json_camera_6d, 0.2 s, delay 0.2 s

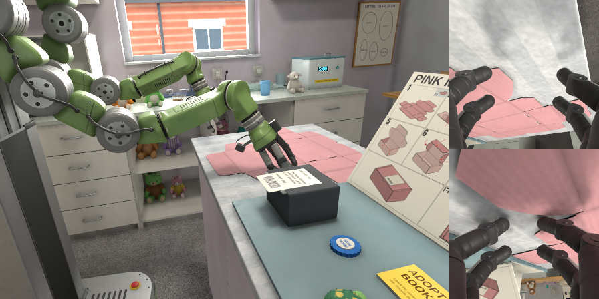R 176 52 784, 61 79 12, 28 -35 89, 29, tips 19 -23 146, 18 22 146, -18 23 147, -18 -23 147. L -19 -98 1087, 46 87 20, 27 -35 89, 69, tips 18 43 147, 18 -43 147, -18 -43 147, -18 43 147. Base. Camera 1208, -5 -93 -35
{"right": {"position": [0.176, 0.052, 0.784], "rotation": [-0.745, 0.507, 0.434, 0.279, -0.354, 0.893], "gripper": 0.029, "thumb": [0.019, -0.023, 0.146], "index": [0.018, 0.022, 0.146], "middle": [-0.018, 0.023, 0.147], "ring": [-0.018, -0.023, 0.147]}, "left": {"position": [-0.019, -0.098, 1.087], "rotation": [-0.847, 0.353, 0.397, 0.272, -0.354, 0.895], "gripper": 0.069, "thumb": [0.018, 0.043, 0.147], "index": [0.018, -0.043, 0.147], "middle": [-0.018, -0.043, 0.147], "ring": [-0.018, 0.043, 0.147]}, "base": [0.000, 0.000, 0.000]}

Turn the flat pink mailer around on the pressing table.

{"right": {"position": [0.127, 0.051, 0.801], "rotation": [-0.733, 0.492, 0.471, 0.333, -0.345, 0.878], "gripper": 0.031, "thumb": [0.019, -0.023, 0.147], "index": [0.018, 0.024, 0.147], "middle": [-0.018, 0.023, 0.147], "ring": [-0.018, -0.023, 0.147]}, "left": {"position": [-0.020, -0.098, 1.087], "rotation": [-0.847, 0.354, 0.397, 0.272, -0.353, 0.895], "gripper": 0.070, "thumb": [0.018, 0.043, 0.147], "index": [0.018, -0.042, 0.147], "middle": [-0.018, -0.043, 0.147], "ring": [-0.018, 0.043, 0.147]}, "base": [0.000, 0.000, 0.000]}
